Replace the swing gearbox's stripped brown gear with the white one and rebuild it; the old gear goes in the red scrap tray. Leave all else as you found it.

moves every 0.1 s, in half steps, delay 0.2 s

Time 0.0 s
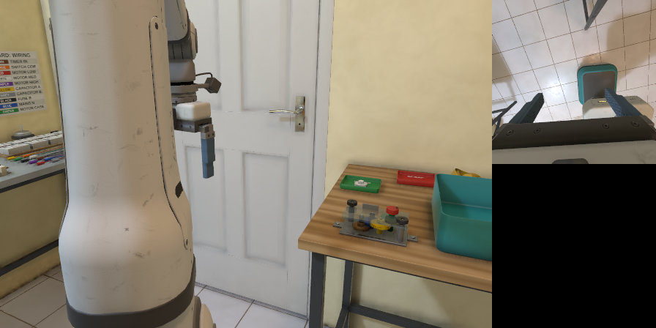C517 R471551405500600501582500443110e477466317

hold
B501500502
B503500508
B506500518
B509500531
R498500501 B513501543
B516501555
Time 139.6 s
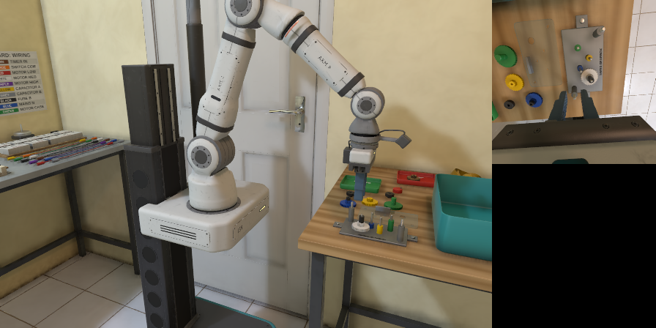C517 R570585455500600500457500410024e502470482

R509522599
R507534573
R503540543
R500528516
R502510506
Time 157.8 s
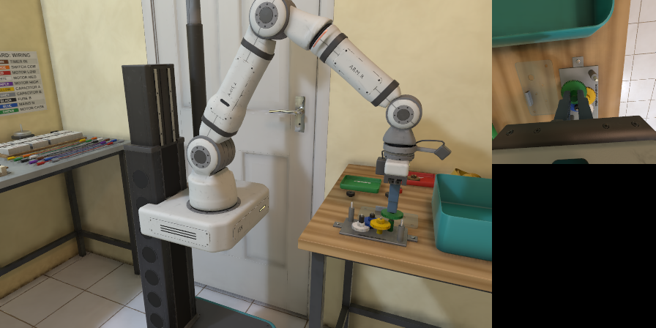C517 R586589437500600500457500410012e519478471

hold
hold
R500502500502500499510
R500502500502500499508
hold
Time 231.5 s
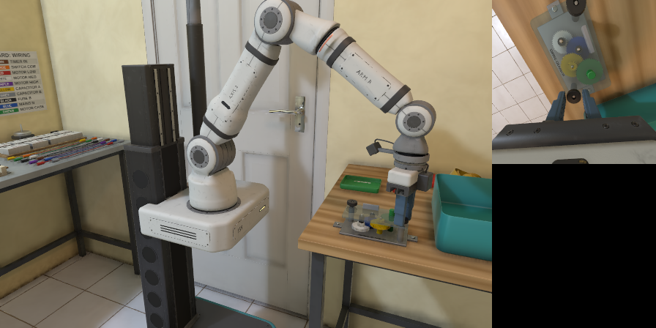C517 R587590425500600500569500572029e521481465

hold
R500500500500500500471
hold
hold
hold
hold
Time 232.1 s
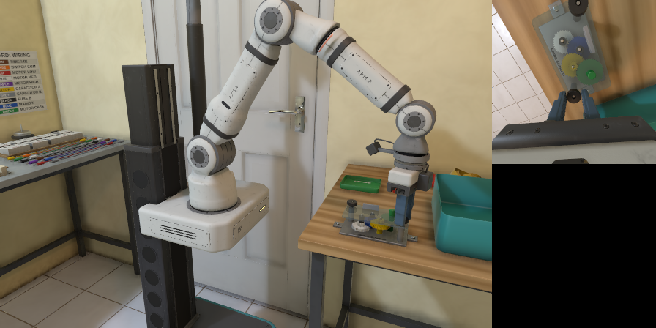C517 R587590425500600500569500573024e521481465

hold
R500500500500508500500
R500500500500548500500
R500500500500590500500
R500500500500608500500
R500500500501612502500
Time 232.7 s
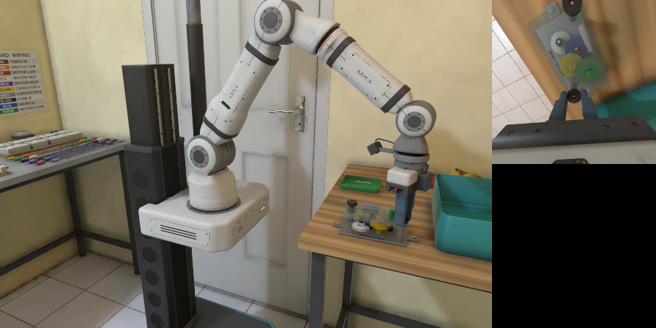C517 R587590425500600500584500555023e521481465

R500500500501614502500
R500500500501614502500
R501500502501614502500
R501500502501614502500
R500500500501614502500
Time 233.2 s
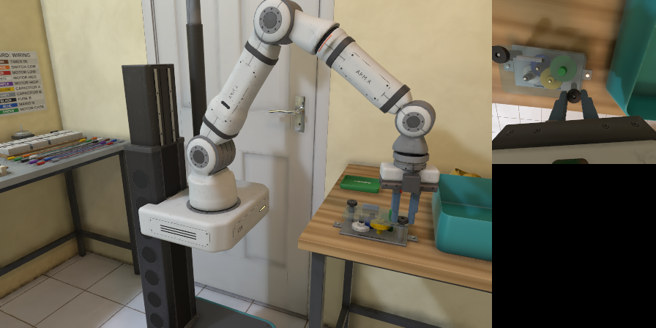C517 R587590425501600500590499456023e520481465

R500500500501614502500
R500500500501614504500
R500500500501614504500
R500500500501614502500
R500500500500614500500
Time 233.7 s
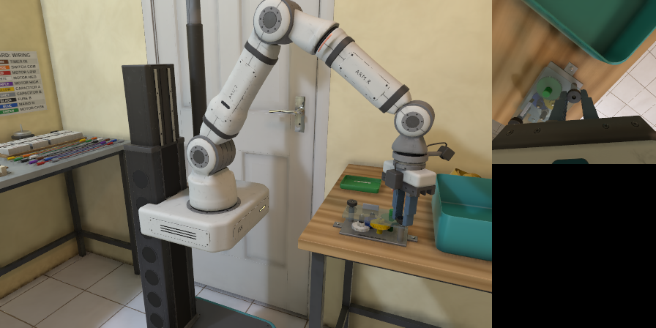C517 R587590425500600500508500400023e521481465

R500500500500614500500
R500500500500614500500
R500500500501614502500
R500500500501612502500
R500500500500612500500
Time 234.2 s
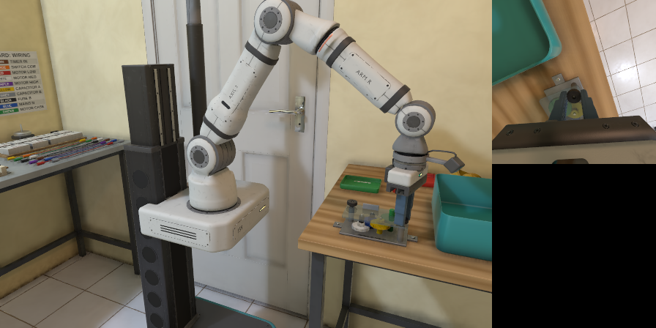C517 R587590425500600500418500443023e521481465

R500500500500614500500
R500500500501614502500
R500500500501614502500
R500500500501614502500
R500500500501614502500
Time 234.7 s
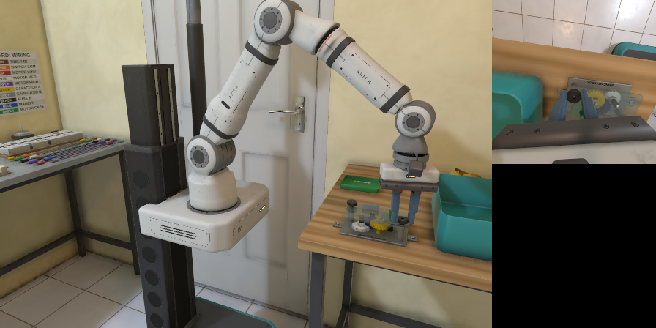C517 R587590425501600500409501542023e521481465

R500500500501614502500
R500500500501614502500
R500500500501614504500
R500500500501606502500
R500500500501568502500
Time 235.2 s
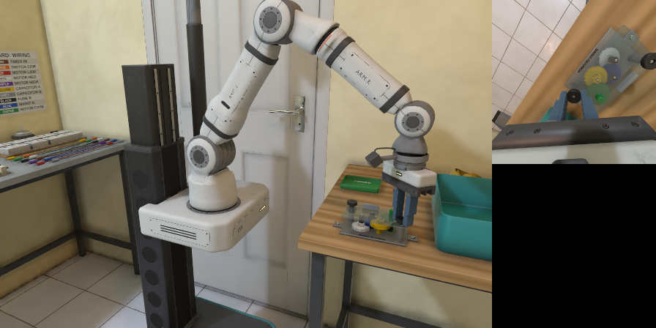C517 R587590425501600500491500600023e521481465

hold
R500500500500504500500
hold
R500500500500500500510
R500500500500500500506
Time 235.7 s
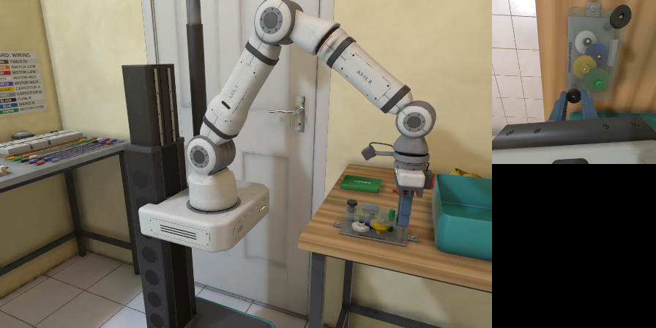C517 R587590425500600500531500595023e521481465

hold
hold
R500500500500492500500
R500500500502454499500
R500500500502412499500
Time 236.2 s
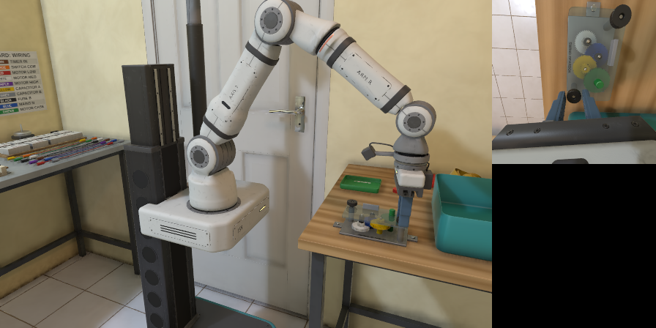C517 R587590425500600500529500596029e521481465

R500500500499390498500
R500500500499386498500
R498498501500386500500
R498500501500386500500
R500500500500386500500
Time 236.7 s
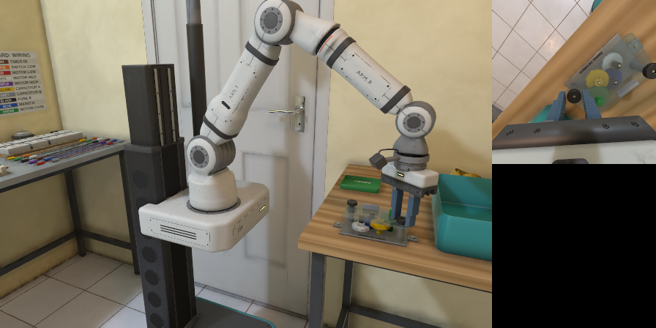C517 R587590425500600500441500580029e521481465

R500500500502386499500
R500500500502386499500
R500500500499386498500
R500498500499386498500
R500498500500388500500
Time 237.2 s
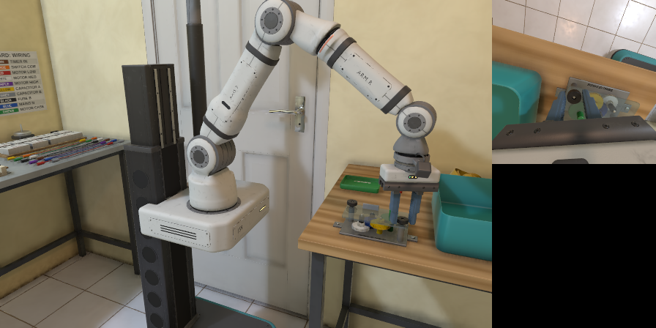C517 R587590425500600500401500489029e521481465

R500500500500388500500
R500500500500394500500
R500500500500432500500
R500500500500474500500
hold
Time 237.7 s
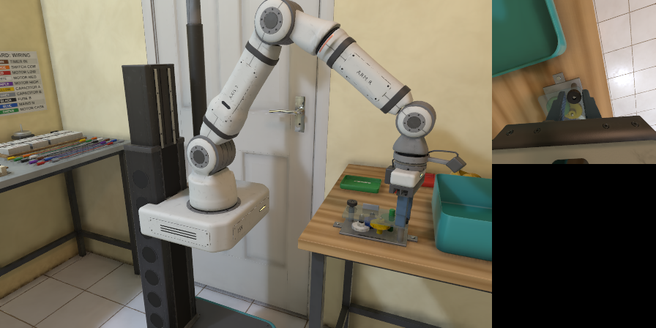C517 R587590425500600500447500415029e521481465

hold
R498498501500500500471
hold
R500500500
hold
R500500500500508500500
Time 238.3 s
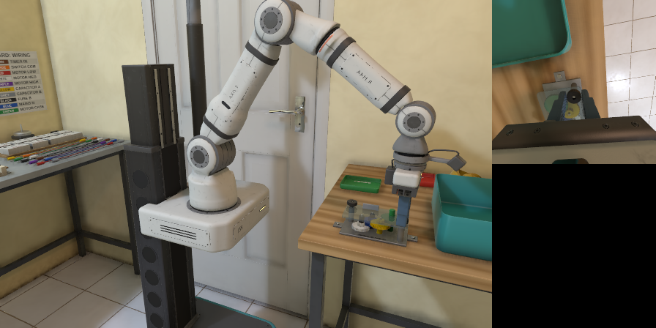C517 R587590425500600500449500414024e521481465

R500500500500546500500
R500500500500588500500
R500500500500610500500
R500500500500614500500
R500500500501614502500
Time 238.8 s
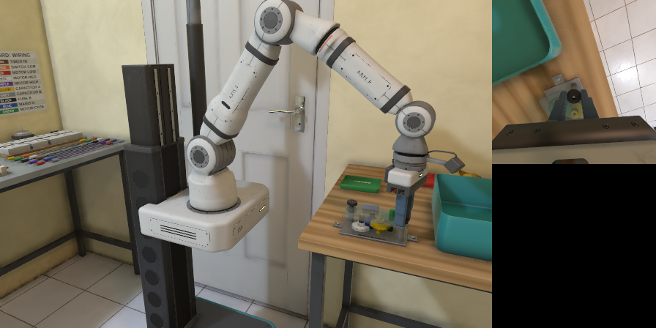C517 R587590425500600500418500443023e521481465

R500500500501614502500
R500500500501614502500
R500500500501614502500
R500500500501614502500
R500500500501614502500
